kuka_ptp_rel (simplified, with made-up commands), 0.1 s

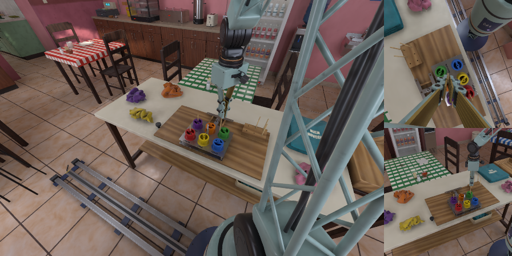R joints 18 13 128 -3 39 -26, 525 -174 247, 0 -3 -100, -17 98 -3, 5. Torso joints 67. Base. Head -22 44. Camera 56 179 700, 66 -27 -70, -38 -93 0

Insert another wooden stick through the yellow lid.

PTP_REL {A1 -2.31, A2 -0.33, A3 0.21, A4 0.01, A5 0.12, A6 2.30}
GRIP(0.0)
